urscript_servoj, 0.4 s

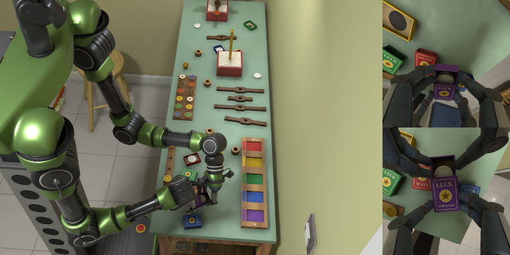R joints -20 -6 115 42 -99 91, 406 -22 829, 18 9 -98, 42 -91 0, 43, tips 0 -30 145, 12 30 147, -12 30 146. L joints -17 8 98 37 -86 141, 470 7 828, -23 -9 -97, 42 -91 -1, 38, tips 0 28 145, 12 -28 147, -12 -28 147. Torso joints 610. Base. Camera 478 -828 2259, -5 63 -77, 100 7 0
servoj([-0.3503, -0.1032, 1.9999, 0.7253, -1.7210, 1.5896]) # right
rq_move(168) # right
set_thumb([0.000, -0.030, 0.145]) # right
set_index([0.012, 0.030, 0.147]) # right
set_middle([-0.012, 0.030, 0.146]) # right
servoj([-0.3046, 0.1418, 1.7151, 0.6417, -1.5062, 2.4695]) # left
rq_move(177) # left
set_thumb([0.000, 0.028, 0.145]) # left
set_index([0.012, -0.028, 0.147]) # left
set_middle([-0.012, -0.028, 0.147]) # left
set_torso([0.610])
set_base([0.000, 0.000, 0.0000])

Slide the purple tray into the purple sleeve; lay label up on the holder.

servoj([-0.3507, -0.1025, 1.9990, 0.7252, -1.7213, 1.5890]) # right
rq_move(197) # right
set_thumb([0.000, -0.021, 0.143]) # right
set_index([0.012, 0.021, 0.145]) # right
set_middle([-0.012, 0.022, 0.145]) # right
servoj([-0.2893, 0.1568, 1.6915, 0.6550, -1.5065, 2.4657]) # left
rq_move(167) # left
set_thumb([0.000, 0.030, 0.145]) # left
set_index([0.012, -0.031, 0.147]) # left
set_middle([-0.012, -0.031, 0.147]) # left
